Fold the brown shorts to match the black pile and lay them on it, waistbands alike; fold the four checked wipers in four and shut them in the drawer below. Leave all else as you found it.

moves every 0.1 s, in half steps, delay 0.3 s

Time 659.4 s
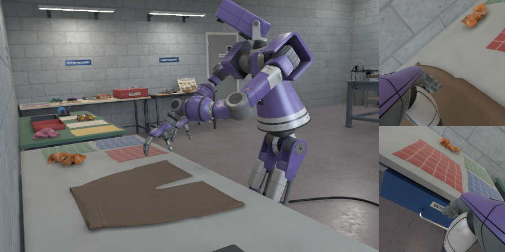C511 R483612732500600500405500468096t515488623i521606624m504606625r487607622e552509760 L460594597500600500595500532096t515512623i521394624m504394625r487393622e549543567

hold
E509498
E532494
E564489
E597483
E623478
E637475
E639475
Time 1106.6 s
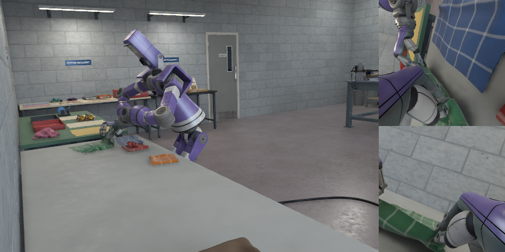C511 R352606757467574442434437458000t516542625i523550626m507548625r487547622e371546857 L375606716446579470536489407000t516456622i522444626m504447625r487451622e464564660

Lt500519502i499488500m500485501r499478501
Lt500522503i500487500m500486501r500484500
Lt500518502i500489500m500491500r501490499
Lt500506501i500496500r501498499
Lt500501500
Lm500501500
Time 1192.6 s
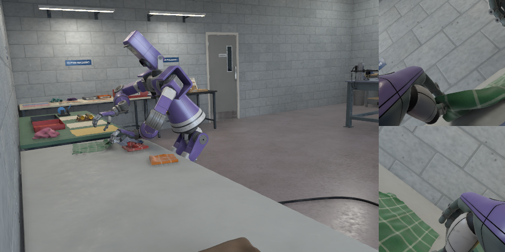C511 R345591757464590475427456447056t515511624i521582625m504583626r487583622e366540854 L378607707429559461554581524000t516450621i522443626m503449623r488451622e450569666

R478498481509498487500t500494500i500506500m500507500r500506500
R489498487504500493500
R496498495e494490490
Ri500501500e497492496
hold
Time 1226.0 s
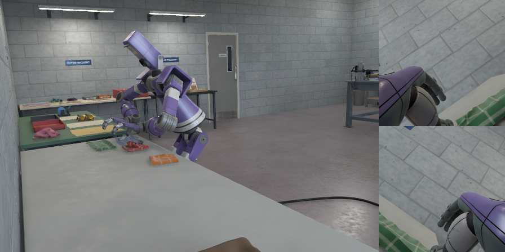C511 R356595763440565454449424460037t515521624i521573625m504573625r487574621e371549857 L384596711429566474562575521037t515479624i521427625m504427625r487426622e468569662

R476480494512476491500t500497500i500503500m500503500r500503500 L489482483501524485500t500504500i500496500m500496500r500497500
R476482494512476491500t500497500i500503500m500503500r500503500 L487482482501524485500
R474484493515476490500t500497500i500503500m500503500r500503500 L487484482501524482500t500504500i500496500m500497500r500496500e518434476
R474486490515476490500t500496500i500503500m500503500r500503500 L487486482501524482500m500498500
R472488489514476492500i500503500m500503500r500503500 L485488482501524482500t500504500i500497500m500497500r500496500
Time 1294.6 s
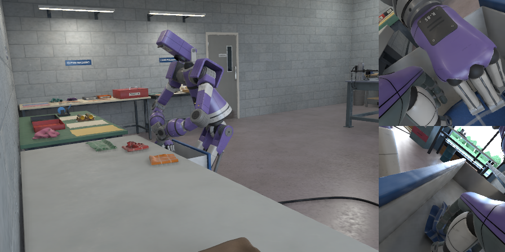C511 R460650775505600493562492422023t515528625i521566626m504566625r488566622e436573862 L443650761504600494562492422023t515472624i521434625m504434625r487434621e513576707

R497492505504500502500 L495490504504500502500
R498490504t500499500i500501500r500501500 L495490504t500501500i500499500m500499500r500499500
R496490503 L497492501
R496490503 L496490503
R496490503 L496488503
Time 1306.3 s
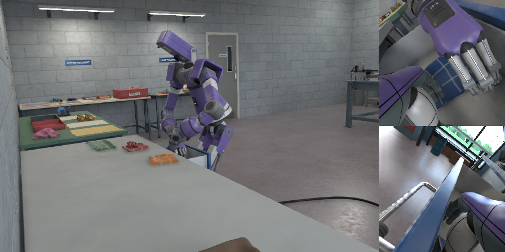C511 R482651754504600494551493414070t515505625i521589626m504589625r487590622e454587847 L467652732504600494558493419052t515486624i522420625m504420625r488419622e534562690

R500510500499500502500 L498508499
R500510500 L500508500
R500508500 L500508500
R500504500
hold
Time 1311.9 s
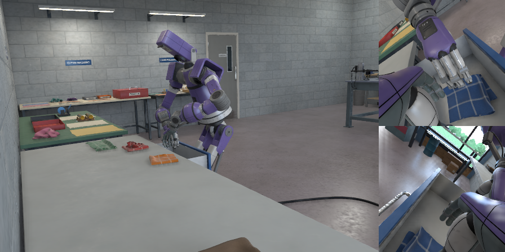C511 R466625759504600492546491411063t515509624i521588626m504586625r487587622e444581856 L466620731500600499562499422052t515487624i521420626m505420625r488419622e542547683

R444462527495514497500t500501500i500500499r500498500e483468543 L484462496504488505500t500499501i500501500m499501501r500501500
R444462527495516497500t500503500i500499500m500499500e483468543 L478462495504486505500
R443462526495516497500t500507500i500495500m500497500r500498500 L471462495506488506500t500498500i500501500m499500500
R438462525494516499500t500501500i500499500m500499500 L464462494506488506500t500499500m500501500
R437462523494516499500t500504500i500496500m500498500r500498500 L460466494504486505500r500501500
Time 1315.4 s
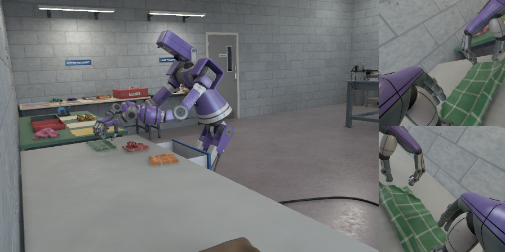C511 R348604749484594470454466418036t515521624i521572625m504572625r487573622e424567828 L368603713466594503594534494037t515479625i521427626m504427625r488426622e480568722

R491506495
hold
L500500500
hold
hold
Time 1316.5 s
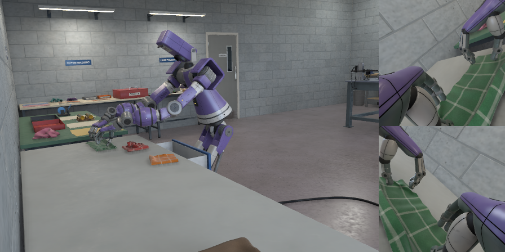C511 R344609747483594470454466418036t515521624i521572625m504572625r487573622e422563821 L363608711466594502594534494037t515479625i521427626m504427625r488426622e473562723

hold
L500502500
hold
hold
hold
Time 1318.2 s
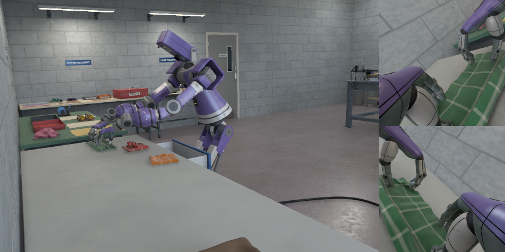C511 R343611746483594470454466418035t515522624i521572625m504572625r487573622e422562819 L362611711466594502594534494036t515478625i521427626m504427625r488426622e472561724

hold
R502506505 L502502505
R505506512 L503504511
R506506517t500496501 L505504516t500501500
R509506521t500495501 L508504523t501502500
R510508524 L510504524
R512512525t500494501 L512506525t501503500
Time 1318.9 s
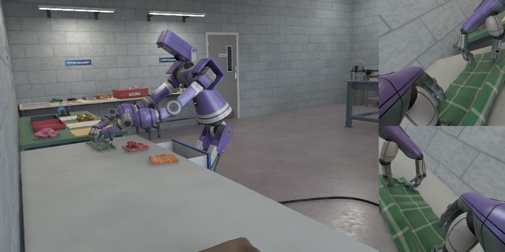C511 R344611748483594470454466418034t515523624i521572625m504572625r487573622e423564822 L363611713466594502594534494035t514478624i521427626m504427625r488426622e473563725

R514512524 L513506523
R517514523t500492501 L516506520t502503500
R519514520 L517508519t502504501
R520514518t500489501 L516508516
R520514518t500488501 L516510516t502505501
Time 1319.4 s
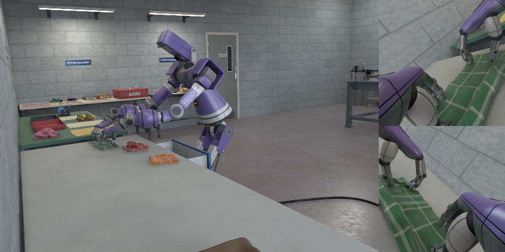C511 R347611753483594470454465418032t515525624i521572625m504572625r487573622e425568829 L366611719466594502594534494035t514477624i521427626m504427625r488426622e478569727

R520516518t500487501 L518510517t502506501
R520516518t500487501 L520510518t502507501
R522516519t500486501 L521512516t502508501
R523516517t501485502 L521512516t502509501
R523516517t501485502 L521512516
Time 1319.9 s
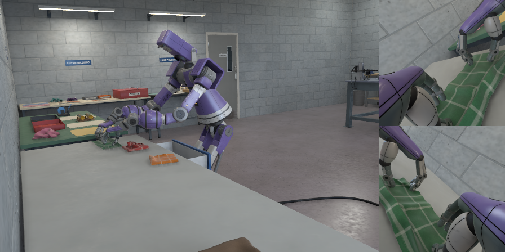C511 R352611757483594470454465418032t515525623i521572625m504572625r487573622e429572835 L371611723466594502594534494033t515476624i521427626m504427625r488426622e483574729

R524518518t501484502 L521512516t502510502
R524518518 L521514516t502511502
R524518518t502483502 L521514516
R525520516 L524514515t502512502
R525520516t502483501 L524514515t502513502
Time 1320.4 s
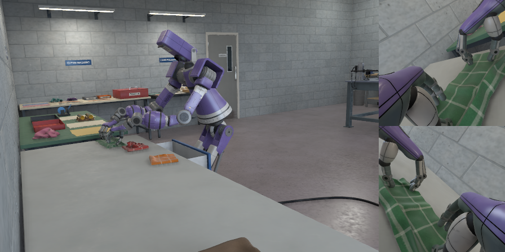C511 R357611761483594470454465418034t514524624i521572625m504572625r487573622e433576841 L376611727465594502594535494033t515476624i521427626m504427625r488426622e488579731

R525520516t503483501 L525516513t502513501
R527520517t503482501 L525516513t502514501
R527520517 L525516513
R528520515t503482501 L526516514t502515501
R528520515 L526516514
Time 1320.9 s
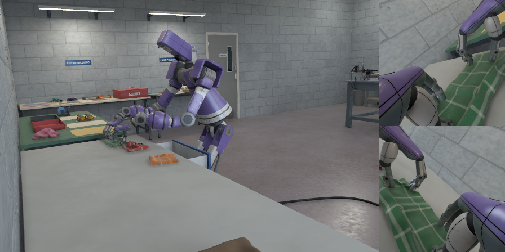C511 R363611765482594470454465418035t514523624i521572625m504572625r487573622e438578847 L382611731465594502594535494034t515476624i521427626m504427625r488426622e494583733

R530520516t503482501 L526518514
R530520516 L527518513t502514501
R531518515t503482501 L529518514t502515501
R531520515 L529518514
R531520515t503482500 L530518512
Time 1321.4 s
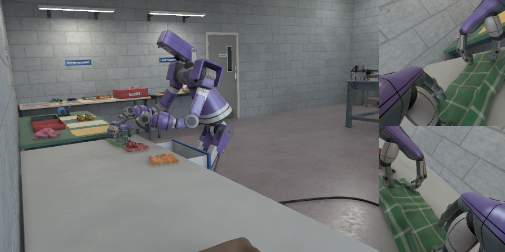C511 R370611769482594470454465418036t515522624i521572625m504572625r487573622e443581852 L388611735465594502594535494035t515477624i521427626m504427625r488426622e500586736

R531520515 L530518512
R532520513 L530518512t502516501
R532518513t503484501 L532518513
R532518513 L530518512
R530518512t504486501 L526518510t502516501
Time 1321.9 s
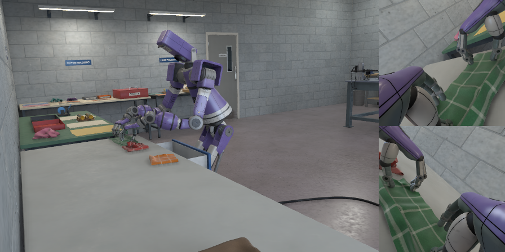C511 R377611772483594470454465418038t515519624i521572625m504572625r487573622e448583857 L396611738465594502594535494035t515478624i521427626m504427625r488426622e507589738

R525518509 L523518508t502517501
R519518506t504487501 L519516506
Rt503488501
hold
Rt503488501 Lt501516501
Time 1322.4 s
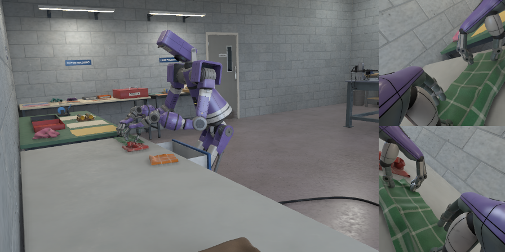C511 R383610774483594470454465418039t515519624i521572625m504572625r487573622e453584861 L402611741465594502594535494036t515479624i521427626m504427625r488426622e513590741

Rt503489501
R504516500i500501500m500501500r500501500 Le503504527
R504508500 L503508499
R504498500t503487500i500502500m500502500r500502500e509506491 L503498499t500517500i500498500m500498500r499499500e503500495
R503482499t503489500e512512482 L501484498e504496468
R500470500t501491499i500503500m500502500r500502500e510510478 L501474498i500497500m500497500r500497500e499496472
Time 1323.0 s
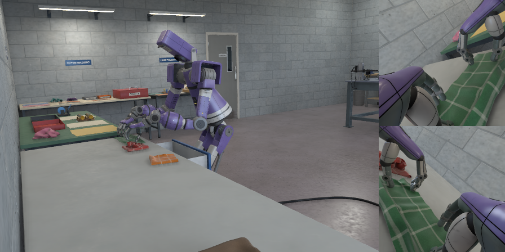C511 R384610775483594470454466418040t516518625i521573625m504573625r487574622e453584861 L402610741466594502594534494039t516482625i521427626m504427625r488426622e513591744

R500466500500496500500t498503500i500502500m500502500r500502500e497502489 L500468500502504501500t500498500
R501472503503490499500t497501500i500498500m500499500e483492502 L500470500501510498500t500499500i500503500m500502500
R500478504503482499500t498508500i500498500m500501500r500499500 L501476498499518497500t500487500i500505499m500502499r500501500
R503482506505476498500t499504500i500505500m500505500r500504500 L501480494498524495500t499496500i500495500m500495500r500496500
R506486510505474498500 L503486490498526495500t499495500
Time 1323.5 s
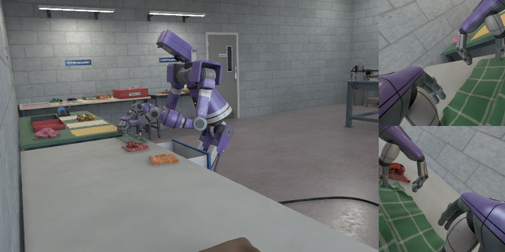C511 R384603775485594471456467416051t516510625i521575625m504575625r487576622e453585858 L403604740467594503594533491054t516494625i521425626m504425626r488424622e511590737

R508486514505472498500r500504500 L506486489498526495500i500493500r500496500
R509488516506472497500t500498500i500504500m500503500r500504500 L506488489499526493500t500501500i500496500m500496500r500496500
R508490518506474497500 L504488489499528493500
R508492518504474497500t500496500i500504500m500504500r500504500 L504490489498528495500t500504500i500496500m500496500r500496500
R509492516504472497500i500502500m500502500r500502500 L503490490498526495500t500502500i500498500m500498500r500498500
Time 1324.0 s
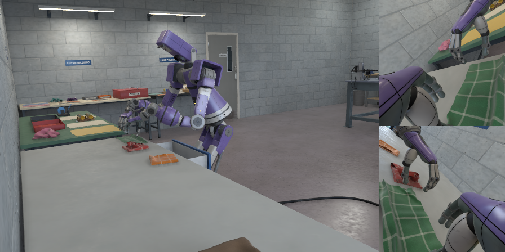C511 R386599778493596473478472407053t515513625i521581625m504581625r487581622e445579862 L404599738473596509591528469053t515487625i521419625m504419625r488419622e507585725

R506490517505474498500t500495500i500504500m500504500r500504500 L501492494499526493500t500504500i500496500m500496500r500496500
R505492516507474499500t500497500 L500492496497526494500
R505492516509476500500t500496500i500504500m500504500r500504500 L497492496497526494500t500505500i500495500m500496500r500496500
R506492515509476500500t500497500i500503500m500504500r500503500 L496492495495526493500r500497500
R503494515509476500500t500496500i500504500m500504500r500504500 L493492496494526494500t500504500i500496500m500496500r500496500
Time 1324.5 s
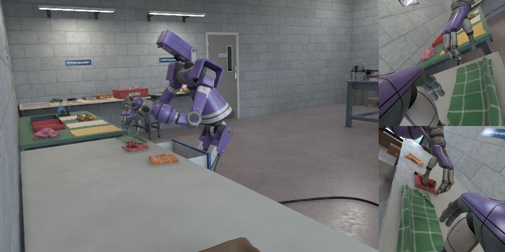C511 R389596783500597477502477403064t515508625i521586626m504586625r487587622e438574864 L405597736481597512581523446063t515492625i521414626m504414625r488413622e501579717

R503494515509476500500t500496500i500503500m500504500r500504500 L491492495494526494500t500504500i500497500m500496500r500496500
R503492515508476502500t500496500i500504500m500504500r500504500 L489494496494526494500t500504500i500496500m500496500r500496500
R502492517508476502500t500496500i500504500m500504500r500504500 L489494496494526494500t500504500i500496500m500496500r500496500
R502496517509478500500 L489494496496524495500
R501496514507480499500t500497500i500503500m500503500r500503500 L489496496496522495500t500503500i500497500m500497500r500497500
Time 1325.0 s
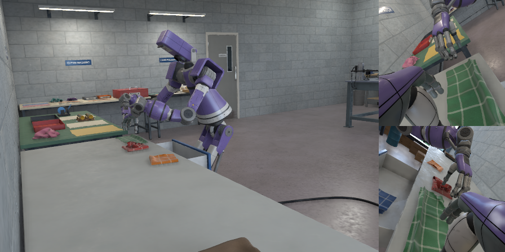C511 R390594787503599485525485404075t515502625i521592626m504592625r487593622e432569864 L403595735490599511566515426075t515498625i521408626m504408625r488407622e491571713

R500498512506482501500 L490498497496518495500
R500498509504488502500m500501500 L492498498497512496500
R502498505502494501500 L496498500
hold
hold
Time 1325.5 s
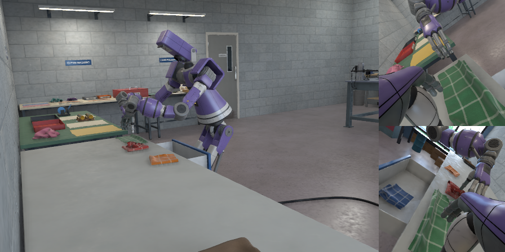C511 R390593791504600492541491409083t515498625i521596626m504596625r487596622e428565863 L400593734495600508552509415084t515503625i521404626m504404625r488403622e483564712

hold
R506502489 L497502505498502499500
R513502480 L493502512
R519502469502500501500 L488502521498502499500e490490501
R525502463 L487504523498502499500e489486496
R528504458502500501500t500504500i500497500m500498500 L487506525498502499500t500496501i500503501m500501500e487488502
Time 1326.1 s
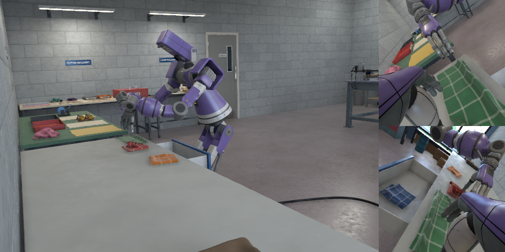C511 R391593790504600492542491410084t515498625i521596626m504596625r487597622e428566862 L400593735496600508550509414084t515503625i521404626m504404625r487403622e482564713

R528506458502498501500t500499500i499500500m501500500 L486508526498502499500t500501500i499500500m501500500
R527508460502498501500i500501500m500501500 L486508526498504499500t500496500i500502500m500501500
R526510462502500501500 L486510526t500502499i500498499m500499500
R523510462502500501500m500501500 L487512523497502501500t500499500i500499500m500500499
R522512464502500501500 L489514524497504501500t500503500i500498500m500499500
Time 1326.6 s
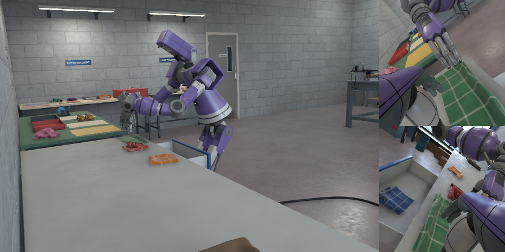C511 R398594780503600494542493410082t515498625i521595626m504595625r487597622e428568856 L396595742498600506549506413082t515502625i521405626m504404625r488403622e477561715

R520514468502500501500 L491516520498504499500t500502500
R519514469502498501500r500501500 L489518519498502499500m500499500r500499500
R517514473502498501500t500505501i500497501m500499500 L490518518498502499500
R516518475502500501500t499500500i499500500m499500500 L491518516498504499500
R513524477502500501500t500504500i500498500m500499500 L492524514496504498500
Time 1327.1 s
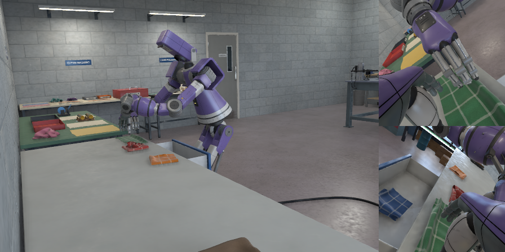C511 R404598770502600496543496410085t515497625i521596626m504597625r487597622e429571850 L393599748498600504546504411084t515503625i521403626m504403625r488403622e474560719

R512530479502500501500t500507501i500496500m500497500 L493532512
R510534482504500502500t500498499i500502499m500501500 L494536511497502501500
R510536485m500502500 L496538507
R506532489502500501500 L497530505498500499500
R505524491 L499524506498500499500
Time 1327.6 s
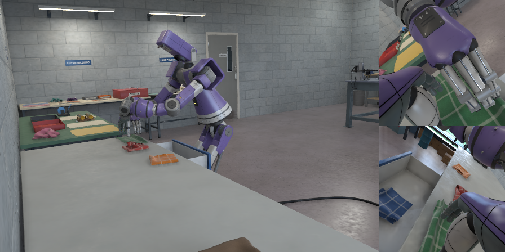C511 R408604764501600498543498410076t515503626i521593626m504595625r487597622e430573845 L391606752500600502544502410085t515503625i521403626m504403625r487403622e471560724

R502512496 L499512502
R500504500 L500506500
hold
L500500500
R500500500
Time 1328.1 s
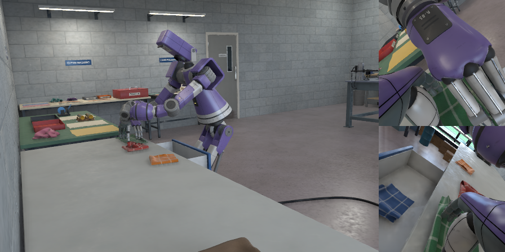C511 R409610762501600500543500410085t515497624i521597625m504597625r487597622e432574844 L390612753500600500543500410085t515503625i521403626m504403625r487403622e471561726

R500502500 L500502500
R500506500 L500506500
R500508500 L500508500
R500508500 L500508500
R500508500500500500500t501501501 L500508500t500498500i500501500m500502500r500504500
L500508500t500493501i500503501m500503501r500506500
R500502500 Lt500491501i500504500
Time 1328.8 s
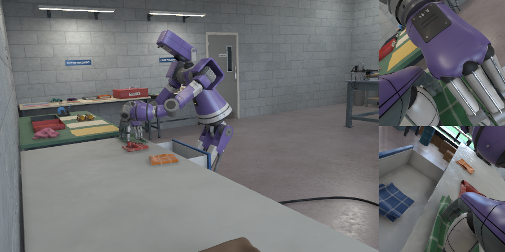C511 R409611762501600500543500410086t515496624i521597625m504597625r487597622e432575844 L390613753500600501543501410085t515503625i521403626m504403625r487403622e471561726

R500504500t500501500 L501510498t500493501i500503500
R498508499 Lt500497500i500501500m500502500r500501500
R498508499 L503508499r500502500
R500508500t499500500 Lt500499500i500499500
R500508500 Lt501500500
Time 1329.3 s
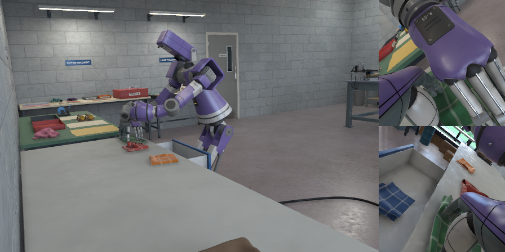C511 R409612762500600500543500410085t516497625i521597625m504597625r487597622e432575844 L390613753499600501543501410079t515500625i521407626m504405625r488408622e470561726

L501508498t501501500
Li500499499
hold
Rt499502499
Lr500501500
hold
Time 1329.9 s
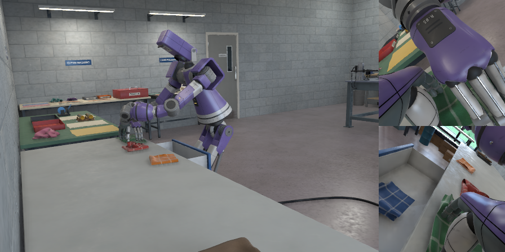C511 R409613762500600500543500410086t515496625i521597625m504597625r487597622e433575844 L390613753499600501543501410080t514500625i521406625m504405625r488410622e470561726

Rt499501500
Rm500501501
Rt500501501
R499508502500500500500t500504501i500497501m500499501r500497500 Lt501499500i500501500m500502500
Rm500498501 Lt501496500i500502500m500503500
Rt500505500i500496500m500497500r500498500 L501510498t501493501i500504501m500504501
R500508500501500498500t500508501i500498500m500499500r500496500 Lt501483500i500509501m500507500r500502500
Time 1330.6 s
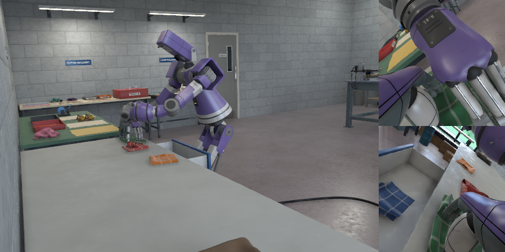C511 R409613762500600499543499410084t515497624i521596625m504596625r487597622e433575844 L390613753499600501543501410079t515500625i521406625m504406625r488411622e470561726

Rt501522501i500490501m500494500r500495500 Lt501477500i500512501m500508500
Rt502535498i500482501m500489500r500495500 Lt501481499m500507500r500502500
Rt502535496i500482499m500489499 L503508499t501489499i500507499m500506500r500506500
Rt502528494i500485498m500489499r500494500 Lt501495499i500507499m500508500r500510500
Rt502517494i500485496m500486498r500492500 Lt501499499m500507500r500510500
